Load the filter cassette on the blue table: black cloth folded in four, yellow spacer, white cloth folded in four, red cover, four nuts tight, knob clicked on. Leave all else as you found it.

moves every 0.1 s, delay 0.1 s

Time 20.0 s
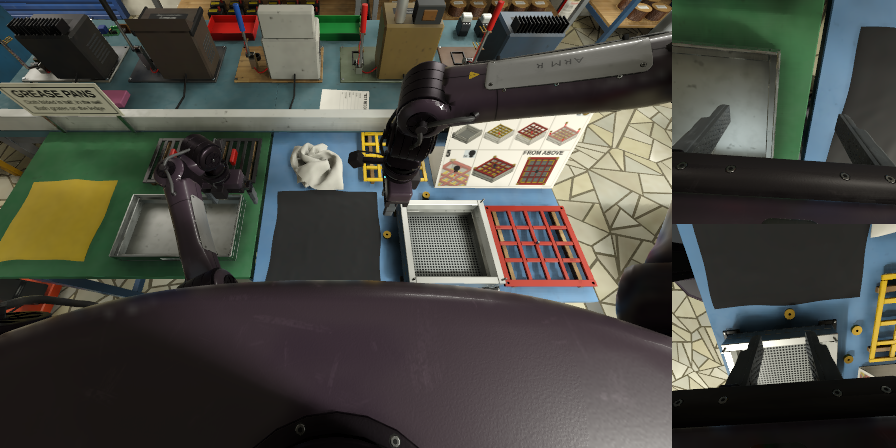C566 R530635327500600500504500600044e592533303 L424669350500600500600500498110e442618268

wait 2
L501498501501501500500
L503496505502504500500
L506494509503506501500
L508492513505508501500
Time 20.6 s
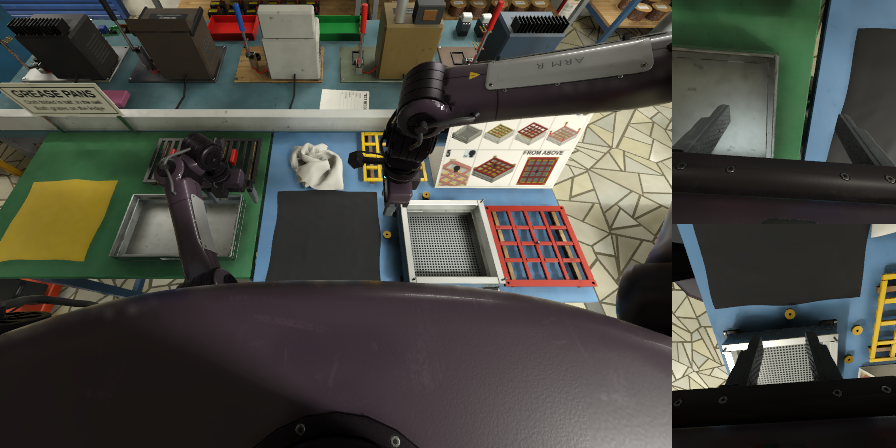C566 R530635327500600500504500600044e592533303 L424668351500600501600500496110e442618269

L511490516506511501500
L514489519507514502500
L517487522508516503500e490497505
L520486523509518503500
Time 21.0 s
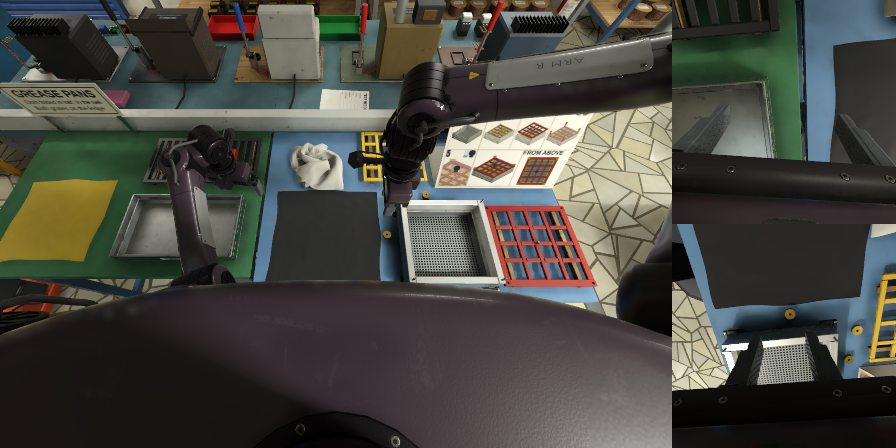C566 R530635327500600500504500600044e592533303 L429664358499600510598503480110e439617271

L524485523509521503500
L527485523510523503500
L532486522510525504500e487495508
L535488519510528505500e488494508
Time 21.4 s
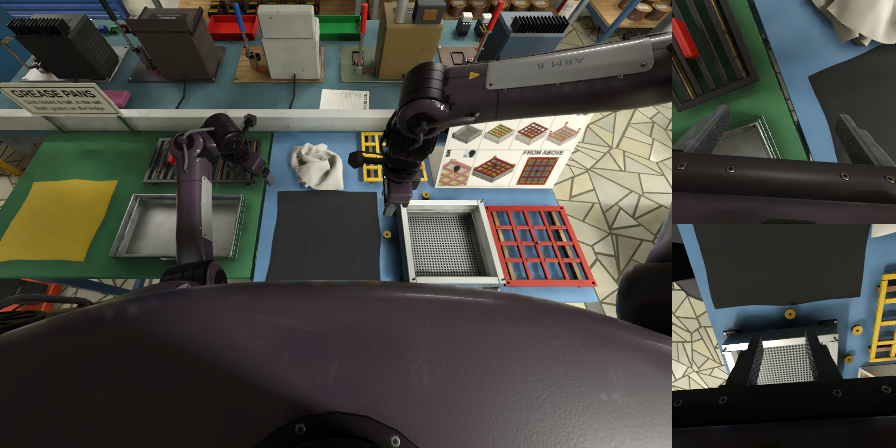C566 R530635327500600500504500600044e592533303 L439659369499597524587513452110e435615273

L539490515510530505500
L541493511509531506500
L543497506509533506500
L543502499508535506500
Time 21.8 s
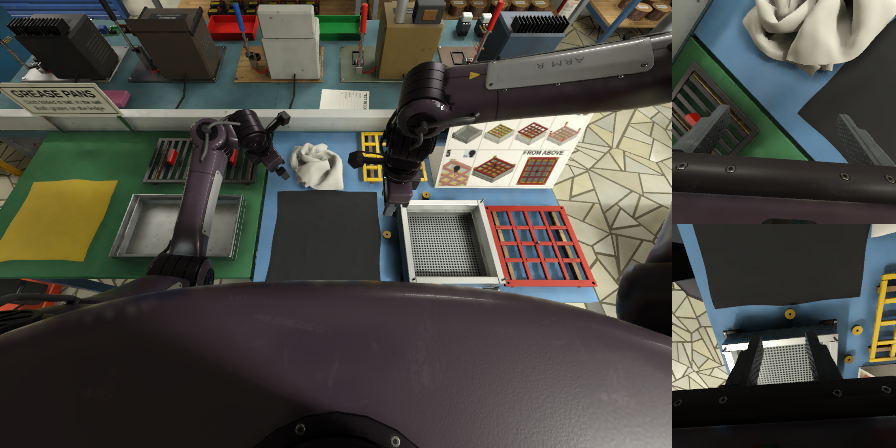C566 R530635327500600500504500600044e592533303 L456655376504593537556528422110e429613276

L542506493507536507500
L538511489506537509500e485488512
L531514487505537510500e483484516
L521517486504537512500e484482518
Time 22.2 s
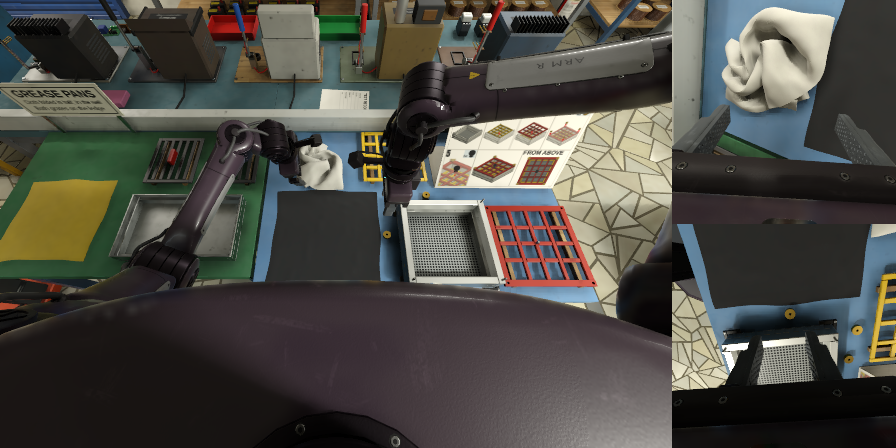C566 R530635327500600500504500600044e592533303 L475658374515590541504541409110e422609279

L511520485503537514500e486480518
L501522484501536514500e486479518
L496518485501532512500e486477519
L498504489501524508500e486473520
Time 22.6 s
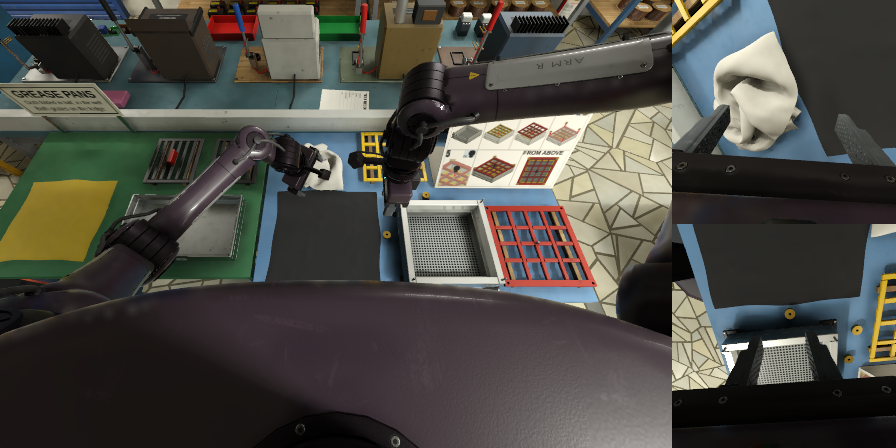C566 R530635327500600500504500600044e592533303 L480667368518592535447539425110e415601286

L507482494501513501500e489466524
L515466496500503496500e491462525
L516462493498496494500e493461523
L512465488495493494500e493461520
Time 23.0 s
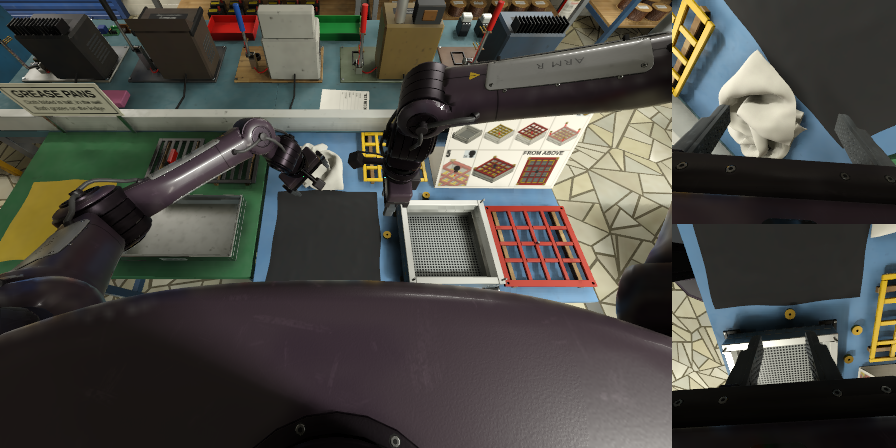C566 R530635327500600500504500600044e592533303 L483662365522592532430538440110e409587295

L504470484494492496500e493461516
L497475480492491498500e493463512
L490480478491490499500e494462510
L485484476491489500500e494462507
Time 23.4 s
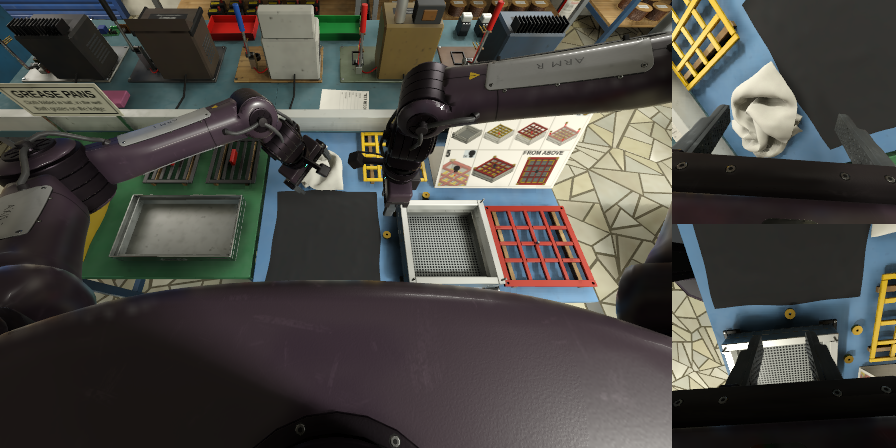C566 R530635327500600500504500600044e592533303 L485648359524593527440537429110e405570302

L481486476491487502500e494464504
L478488476490486503500e495467502
L475490477490486503500e496471500
L475491477491486504500e495474499
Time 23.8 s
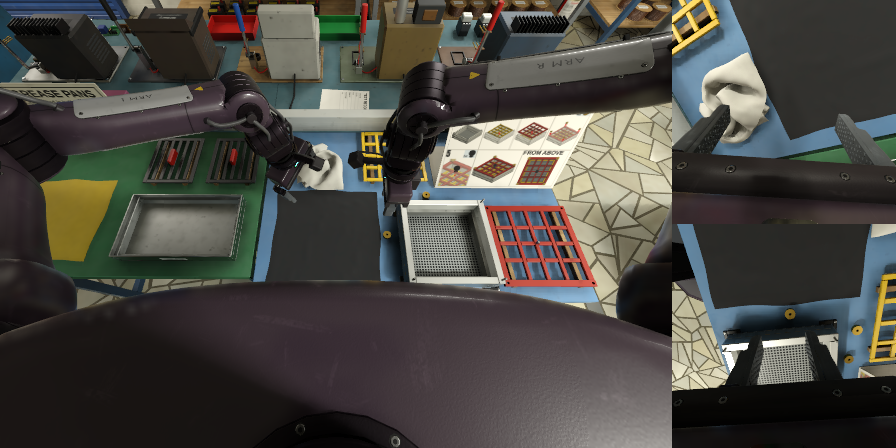C566 R530635327500600500504500600044e592533303 L477642349518597518455524414110e401554303

Re499502501 L474492478492486505500e496476497
L475492479493486504500e496478496
L478492480494487504500e497479496
L479493482494488504500e499484497
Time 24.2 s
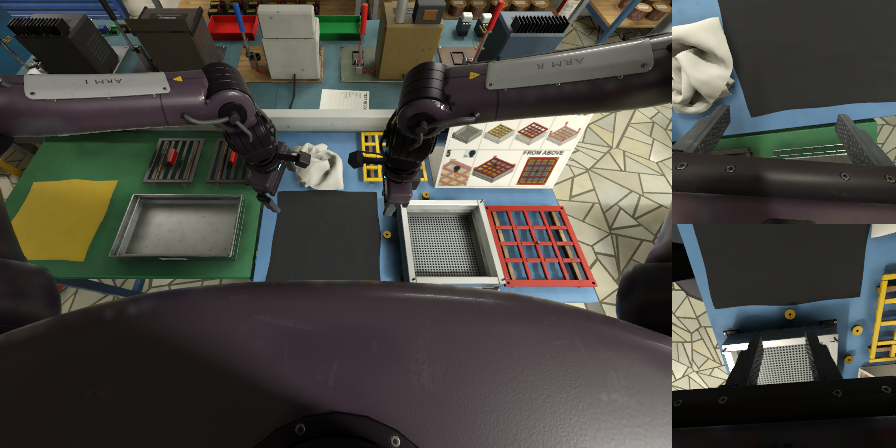C566 R530635327500600500504500600044e592534303 L465639340509599509474511404110e398543301

L482494484495489504500e499486497
L485495486496491503500e499488497
L488496488496493503500e499490498
L490497491497494502500e501493499
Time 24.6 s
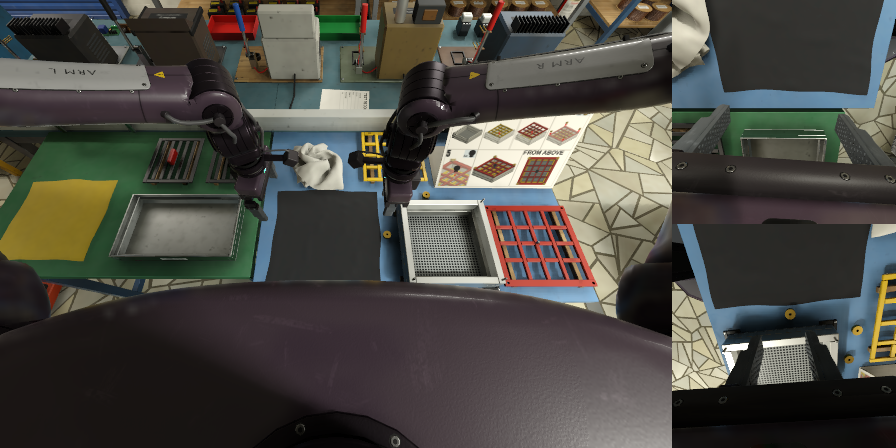C566 R530635327500600500504500600044e592534303 L457636333503600503490503401110e396536299

L494498493498496502500
L497498496
hold
hold
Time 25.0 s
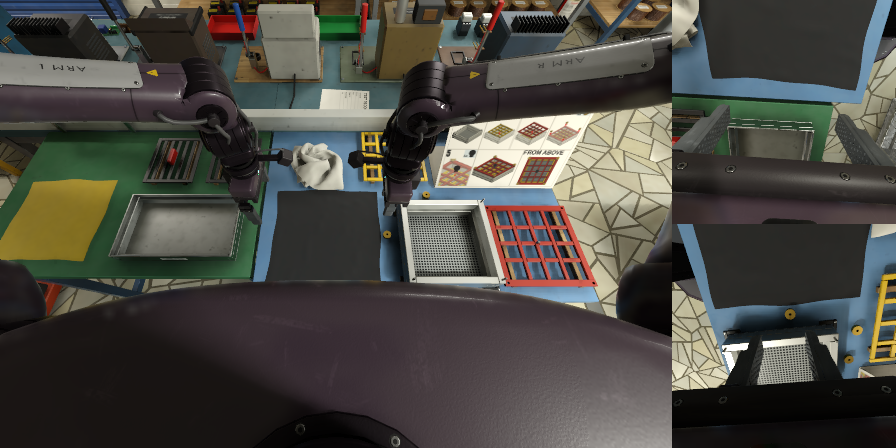C566 R530635327500600500504500600044e593533303 L454635331500600500496500400110e396534298

hold
hold
hold
L501499497
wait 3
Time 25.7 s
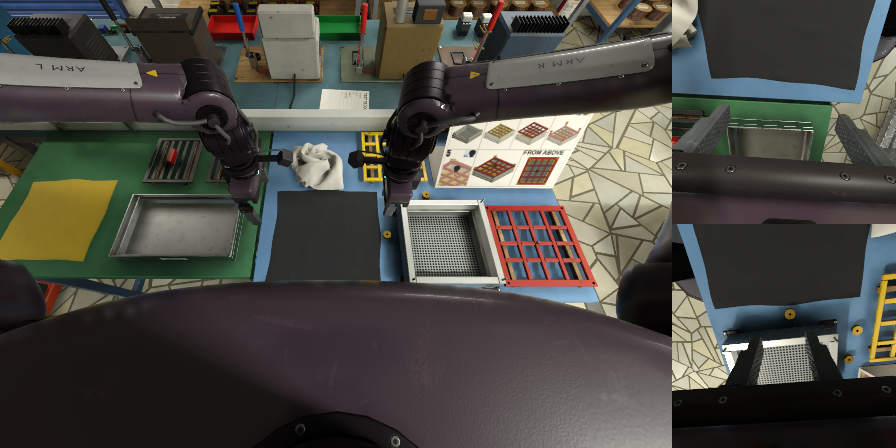C566 R530635327500600500504500600044e593533303 L454635330500600500496500400110e396534298

R500502499 L500502499
R500509499e498507501 L500508499e501509501
R500516499e498515501 L500516499e501517501
R500522499e499522501 L500522499e502522502
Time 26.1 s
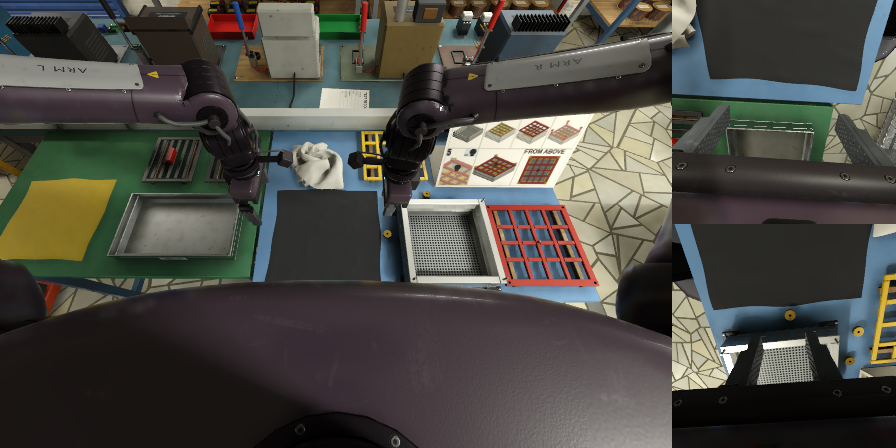C566 R530636327500600500504500600044e592532303 L454636330500600500496500400110e396533298

R501525499e499524501 L501524499e502523502
R501525498e499524501 L501525499e502524502
R501522498e499523501 L500522499e501524501
R500520498e499522501 L500520499e501522501
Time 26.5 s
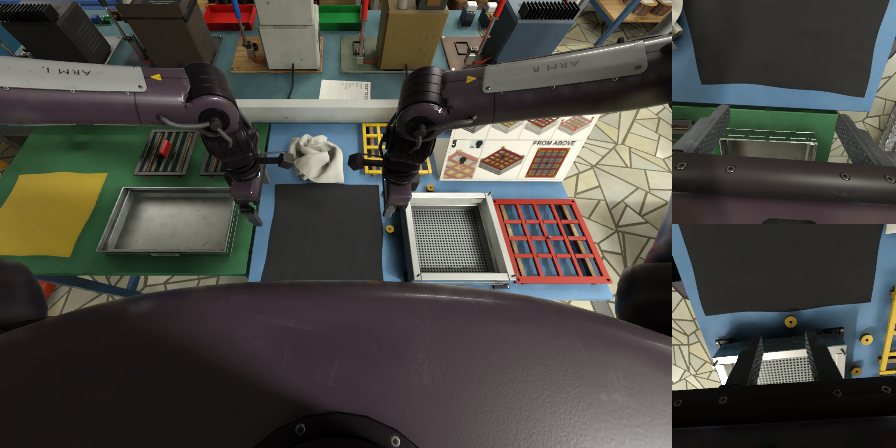C566 R530637327500600500504500600044e592532303 L454637330500600500496500400110e396534299

R500520499e499521501 L501520499e501521501
R500520499e499522501 L501520499e501521501
R501517499e500520500 L500517499e501520500
R501511499e500514499 L500510499e500514500
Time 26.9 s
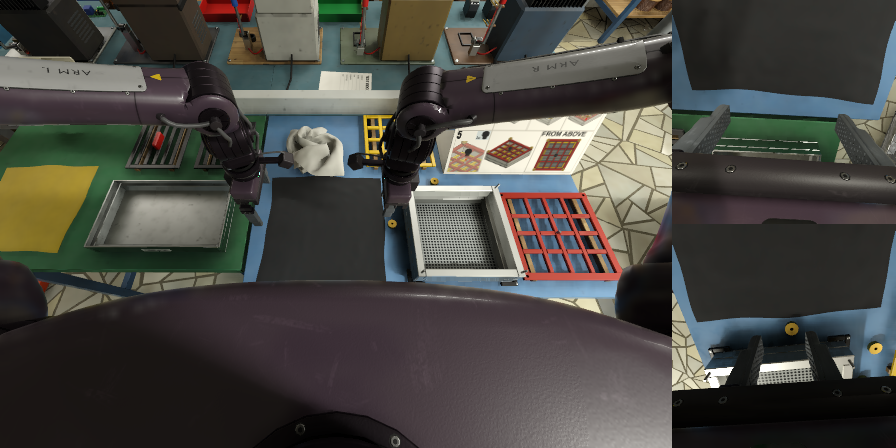C566 R530636327500600500504500600044e592532303 L454637330500600500496500400110e396534299

hold
hold
hold
hold
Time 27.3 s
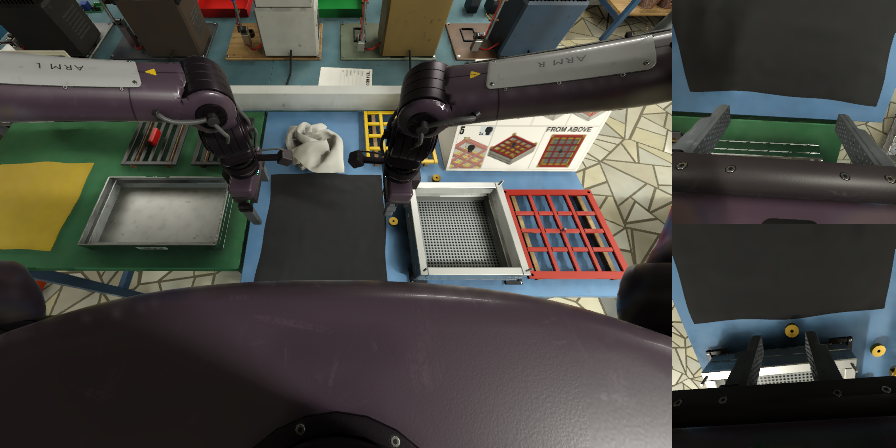C566 R531635327500600500504500600044e592533303 L454635331500600500496500400110e396534298

hold
R500512499 L500513499500500500460
R500527499 L500527499500500500460
R501542499 L499541499500500500460
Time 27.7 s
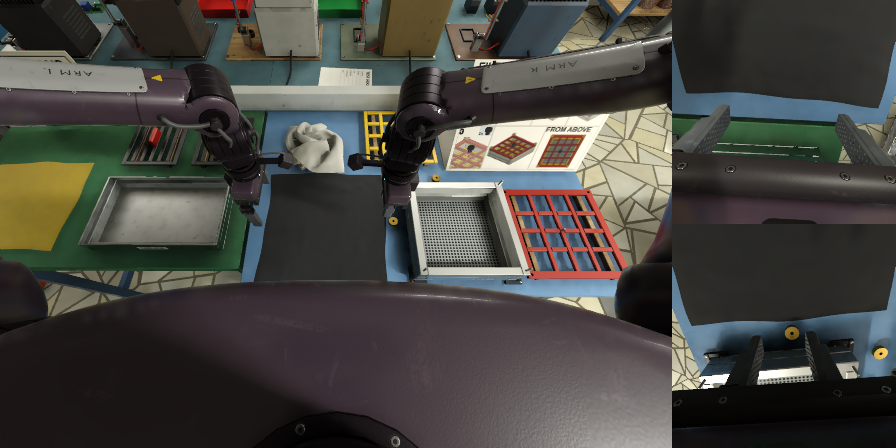C566 R530639328500600500503500600044e592534304 L454639331500600500496500400110e396535299

R501551500 L499550500501500500460
R501551500e489529508 L499550499501500500460
R501544499 L499543499501500500466
R500532498 L500532498e505525503
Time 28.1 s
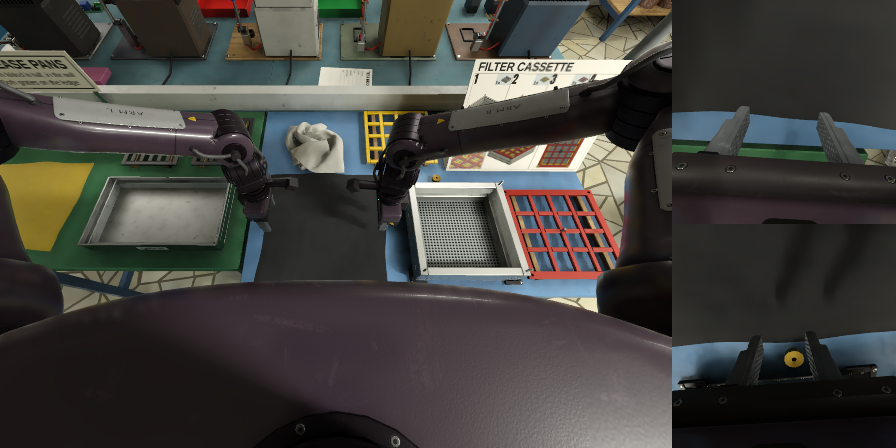C566 R531660328500600500504500600044e588546307 L453660330500600500496500400064e399546302

R501521498501500500489 L500522498500500499476
R500511499 L500512498
R500504499500500500478 L500504499500500500489
hold
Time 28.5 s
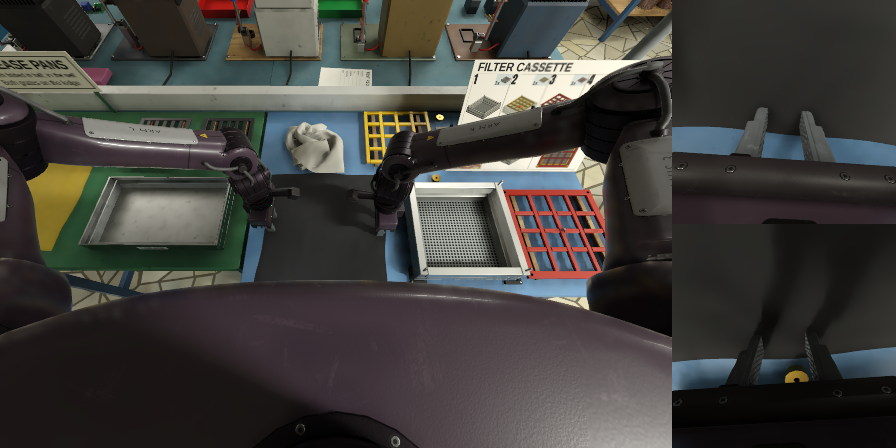C566 R531668328500600500503500600043e585552309 L453668331500600500496500400026e401553304

R501503500500501501490 L500503500500500500490
R501503500500501500490 L500504500500500500490
R501504500500500500490 L500504499500500500493
R501503500500500500490 L500504499500500500493
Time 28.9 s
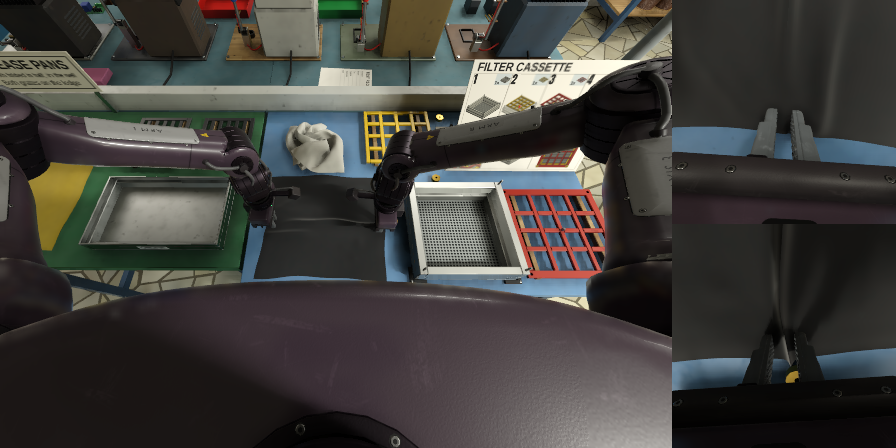C566 R531668328500600500504500600022e585552309 L453668331500600500496500400014e401553304

R501503499500500500490 L500503499500500500493
R501503498500500500490 L500504498500500500495
R501504499500500500492
R501503499500500500494
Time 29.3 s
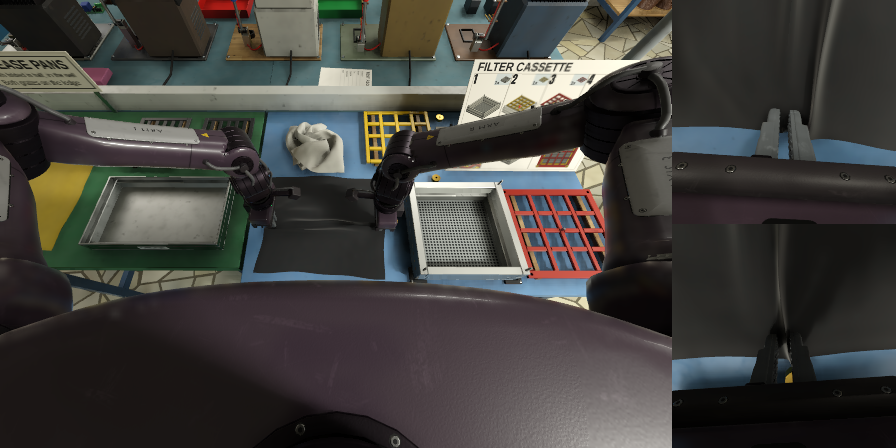C566 R531668328500600500504500600012e585552309 L454668331500600500496500400009e401553304

R501503499500500500494 L499503499
R501503499500500500491
R501504499500500500493 L500504499
R501504498500500500495
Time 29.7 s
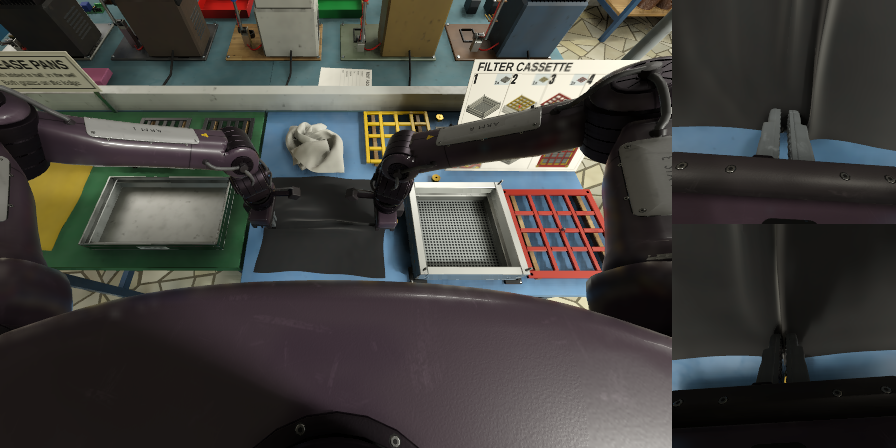C566 R530668328500600500504500600005e585552309 L453668331500600500496500400007e401553304

hold
hold
hold
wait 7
R496499490500504500500 L497500499500503499500
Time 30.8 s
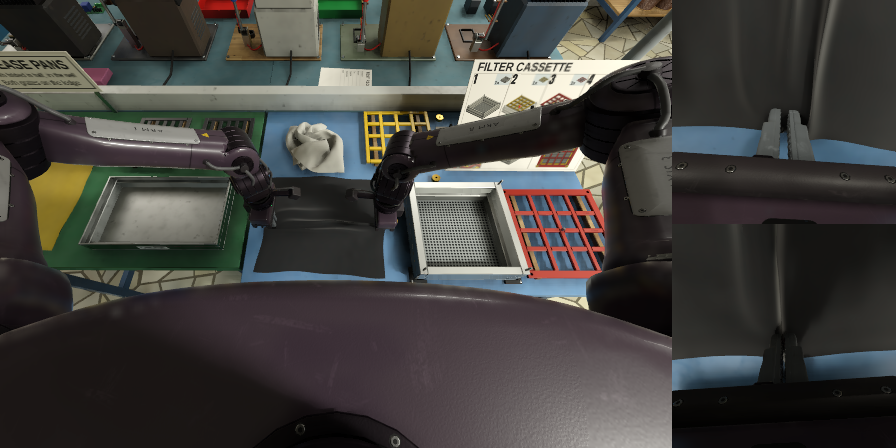C566 R530668329500600501503499600002e585552309 L454668331500600500496500400007e401553304

R489494481500508500500 L495494500500507499500
R482485471500512500500 L492486500500512500500
R476478462500516500500 L489479500500516500500e491488494
R471474455500518500500 L488474501500518500495e487490491
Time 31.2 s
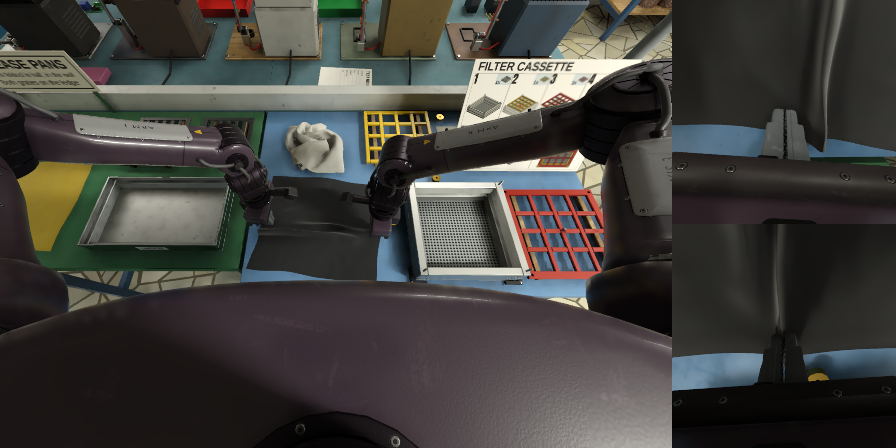C566 R526665320500600500514500599002e585552307 L451665331500600500486500401001e399551302

R476479463500515500500 L491478501500515500500
R489490483 L496489500
R498499497499502500500
hold
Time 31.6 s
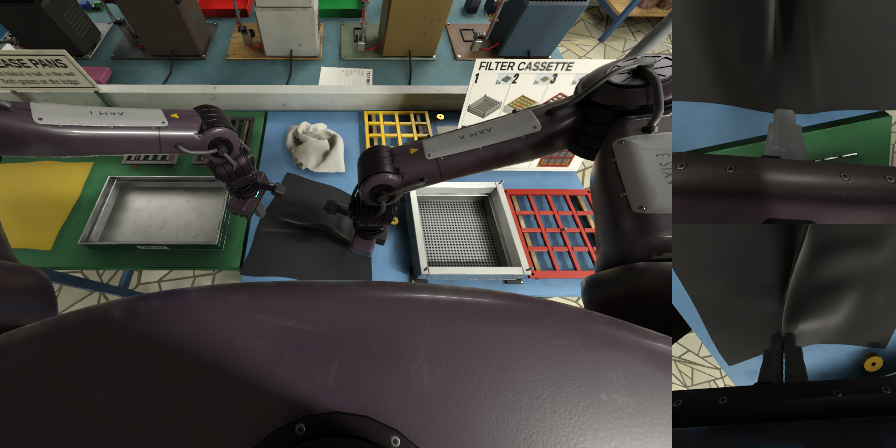C566 R517656308500600501534499594002e582552310 L448656332501600500466500406000e395547300

R502500500 L502500499
hold
hold
hold
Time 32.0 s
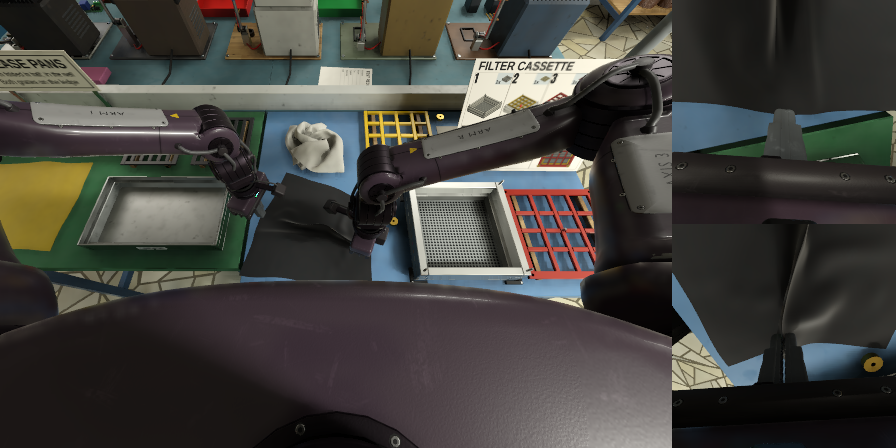C566 R517656307500600500534500594002e581552309 L448656332500600500467500406000e395547299

hold
hold
L501499499500500500540
L501499499500500500540
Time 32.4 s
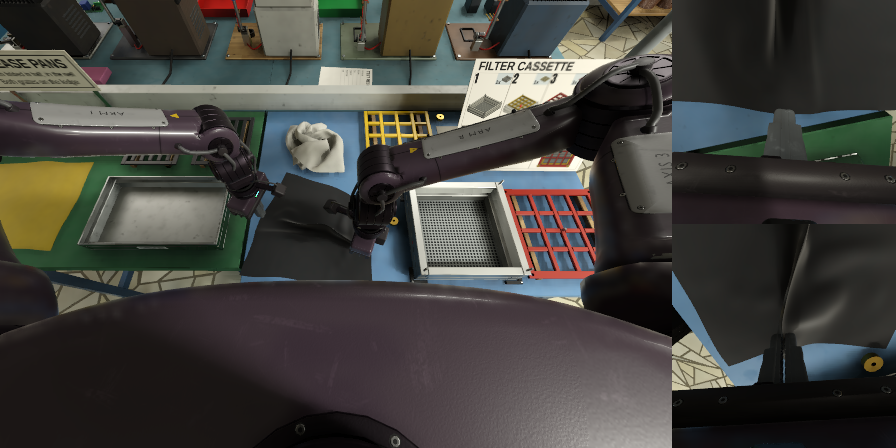C566 R517656307500600500534500594002e582552310 L448656332500600500467500406000e395547299

L501499499500500500540
L500499499500500500540
L500500499500500500539
hold
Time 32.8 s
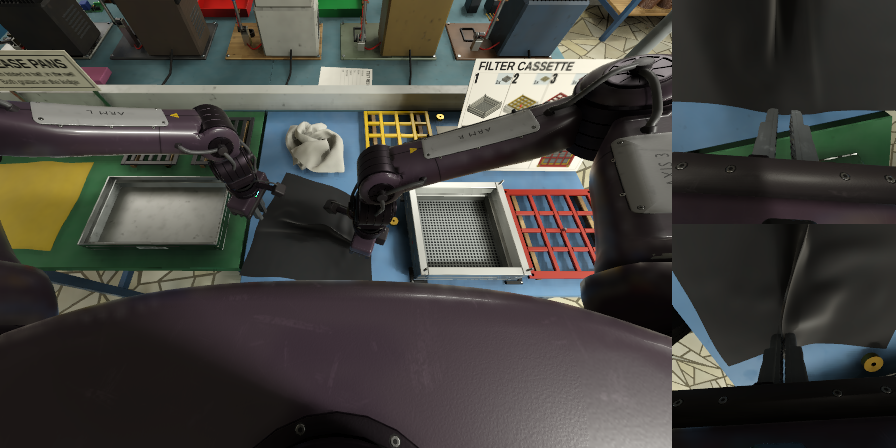C566 R517656307500600500534500594002e582552310 L448656332500600499467500406019e395547299

hold
hold
L503503498
L507515498
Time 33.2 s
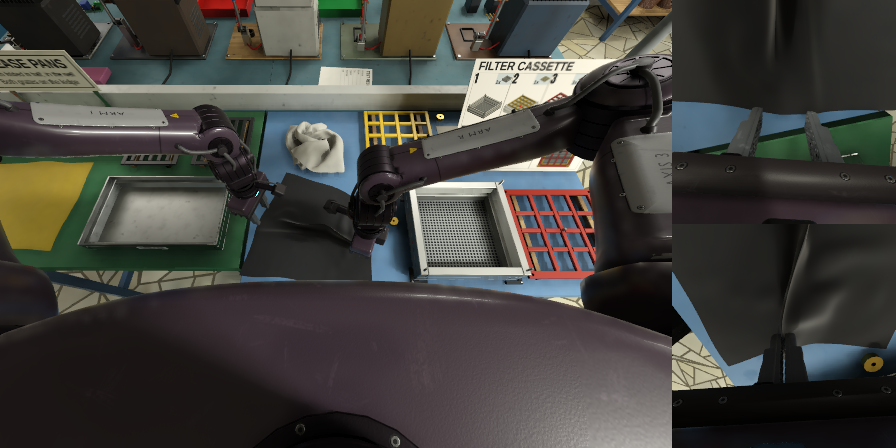C566 R517656307500600500534500594002e582552310 L448657332500600499467500406044e395547299

L509524499501499501500
L507524499
L504518499500499500489
L501510499
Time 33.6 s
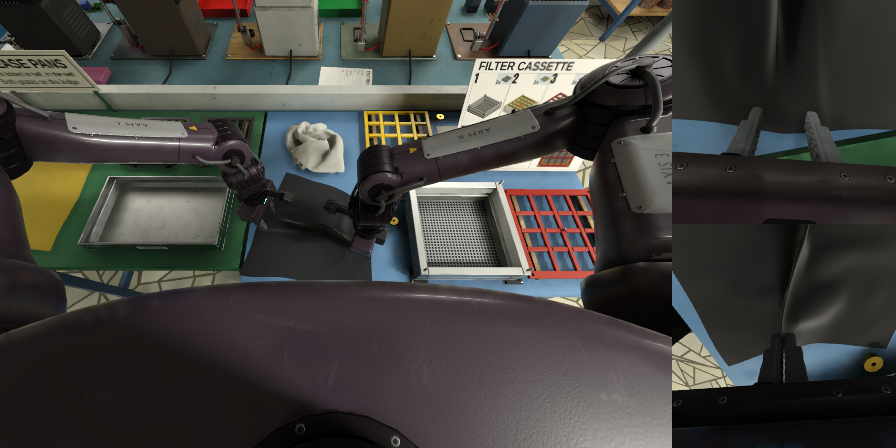C566 R517656307500600500534500594002e581552309 L451665332500600500467500405044e399552302

L500503498500500500490
L500502498
L500502498500500500500
L500502498500500500490
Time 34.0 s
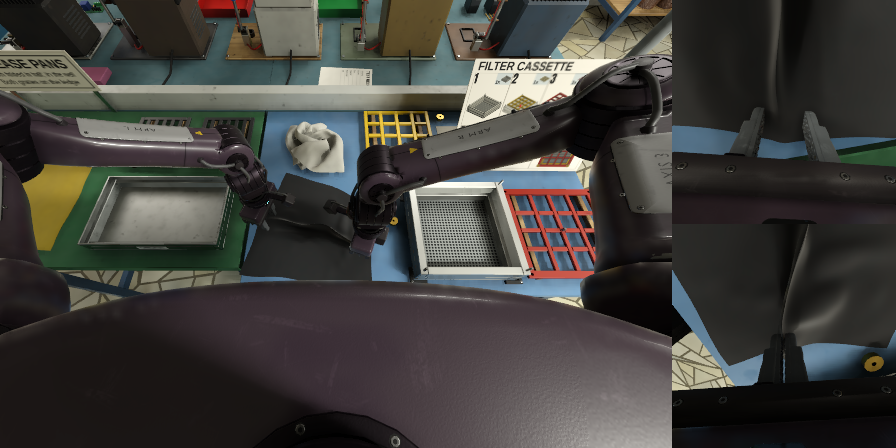C566 R517656308500600500534500594002e581552310 L451667332500600500468500405034e399553303

R500499499 L500503498500500500490
L500502498500500500490
hold
hold
L500503498500500500490
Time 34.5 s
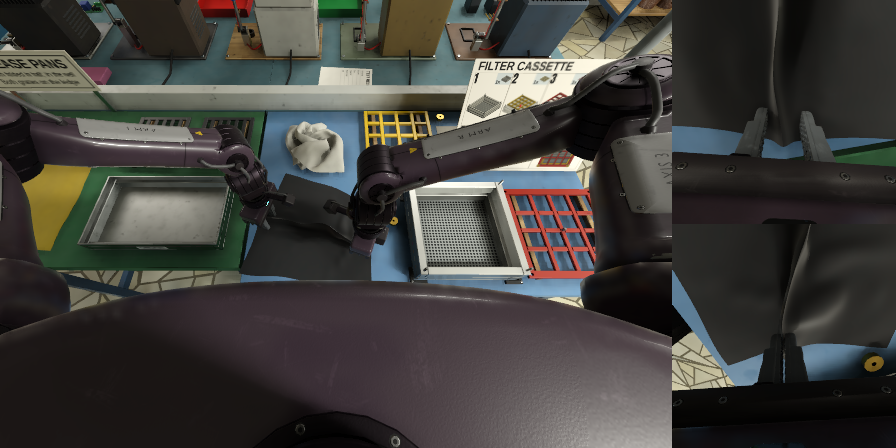C566 R517656308500600500534500594002e581552310 L451667332500600500468500405027e399553303

L499502499500500500490
L499501499500500500490
L500502499500500500490
L500503498500500500493
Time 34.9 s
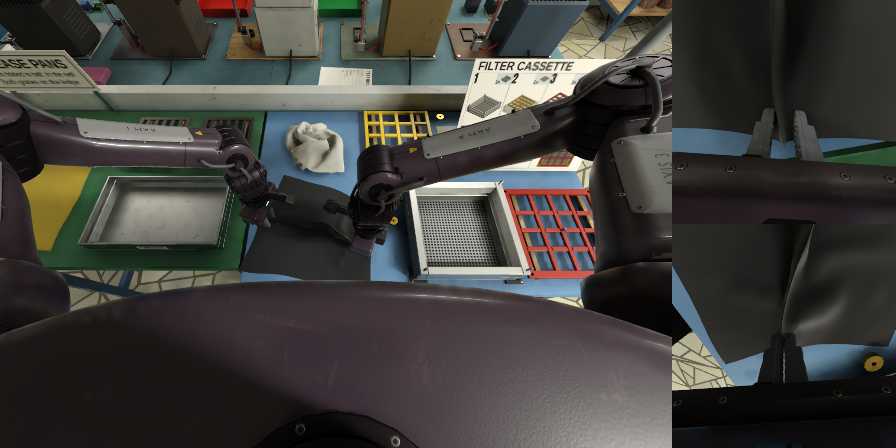C566 R517656308500600500534500594002e581552310 L451667332500600500468500405014e399553303

L500503498500500499493
L500503498500500499493
hold
hold
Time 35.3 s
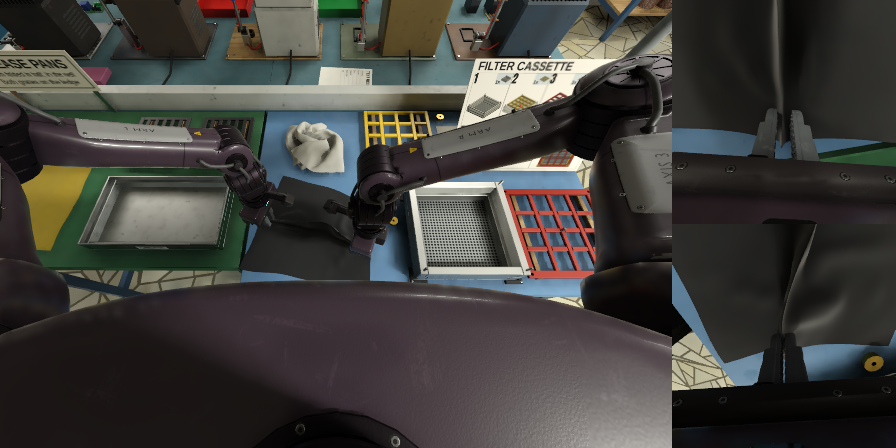C566 R517656308500600500534500594002e581552310 L451667332500600500468500405006e399553302

hold
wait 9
R500498498500502500500 L500495497499501500500
R500496497500503500500 L500486495499502500500
R498494494500504500500 L499479495500503500495e496486498
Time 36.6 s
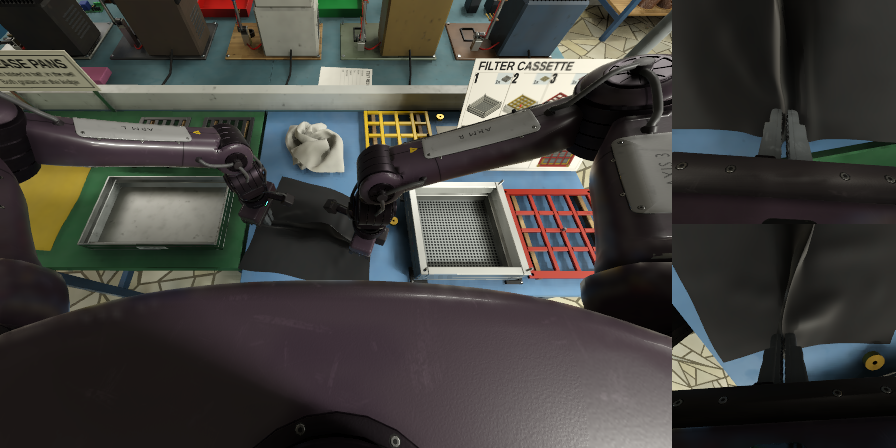C566 R517656307500600500536500593002e582552310 L451666331500600500467500406005e399553302

R494492490500504500500 L496477494501504500500
R488490484500504500500 L490476494501505500500
R483487479500505500500 L485475494500506500500
R480486476500505500500 L482476495499507500500
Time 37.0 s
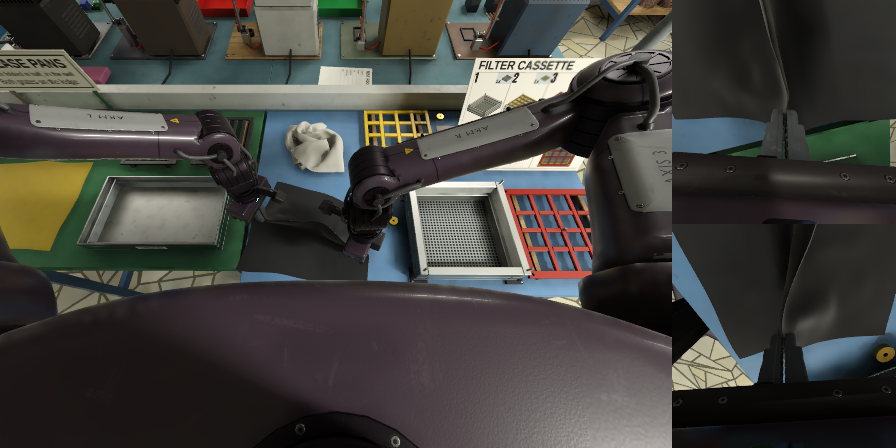C566 R513652302500600500541500591002e579552310 L448655329500600501461501408002e394547299

R481487477500505500500e476493506 L482479495499507500500
R484490481500504500500e476486506 L486483496500505500500
R490493486500503500500e483489504 L491487496500504500500
R495496492e493497502 L496493497
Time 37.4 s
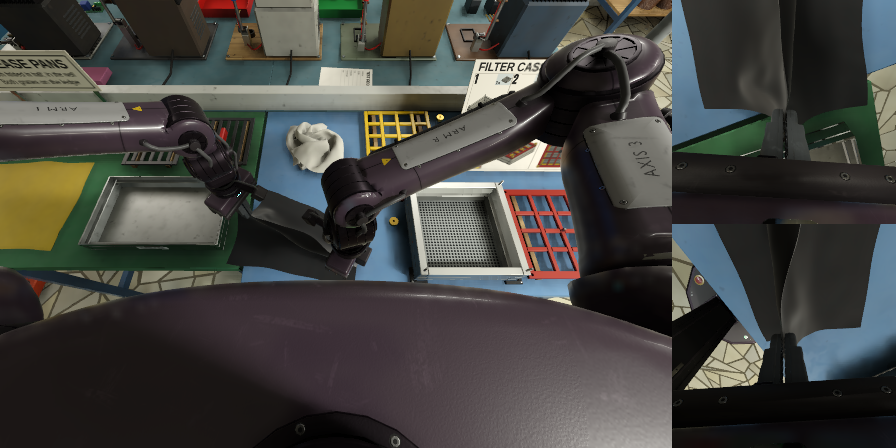C566 R505648294500600500547500588002e570550313 L441648328501600500453500412002e388542292

Re499499501
hold
hold
hold
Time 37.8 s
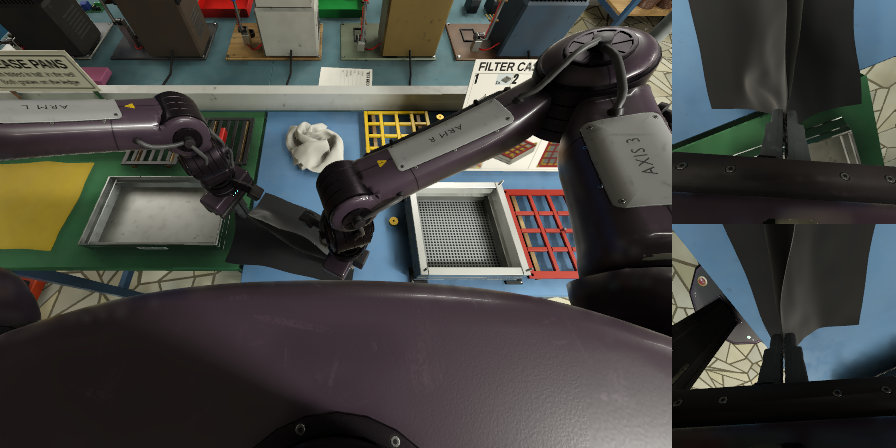C566 R504647293500600500548500588002e568548314 L440647328500600500452500412002e387541291

hold
hold
R499489494500504500500 L501489501500503500500
R496477489500507500500e492483500 L502477505500507500500
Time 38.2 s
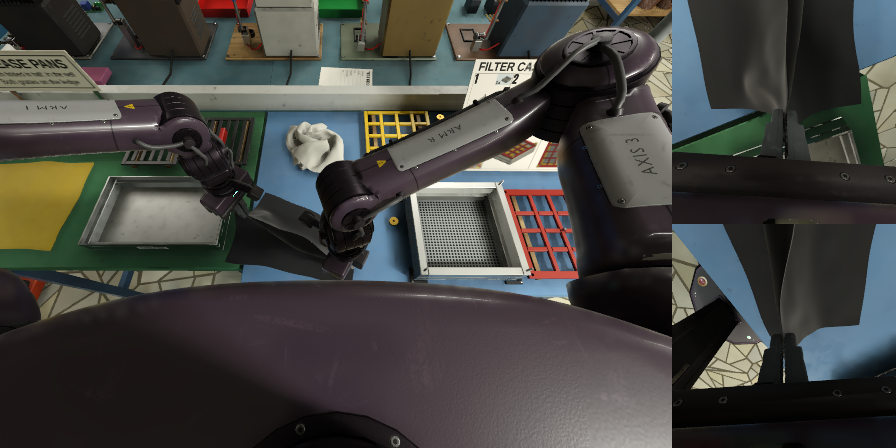C566 R504646292500600500549500587002e568548314 L440646328500600500451500413002e387541291

R492466483500510500500e487467500 L504465508500510500500
R490459479500513500500e483458497 L504458510500513501500
R494462483500513500500e492467496 L508461513500513501500
R501475492500510500500e505490498 L513474517500510500500
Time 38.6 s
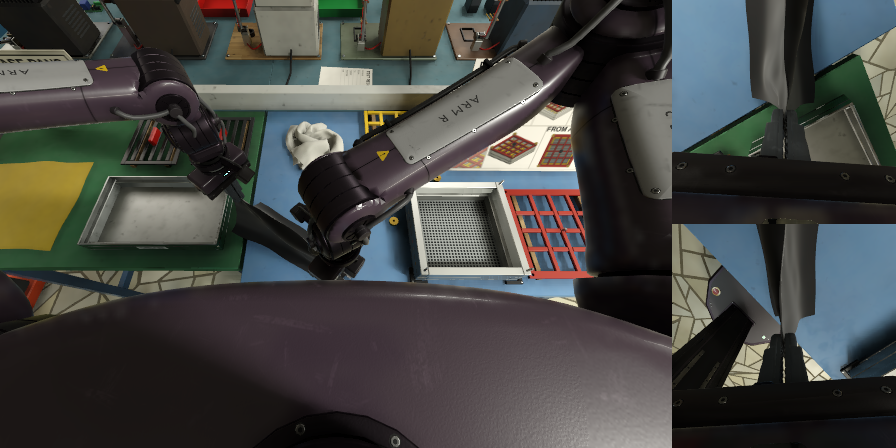C566 R500631286500600501562500578002e562535313 L442631332500600500438500422002e387535290

R512497508499506500500 L519497523500506500500
R522517521 L524517527
R526527525 L525526527
R525528524 L523527524
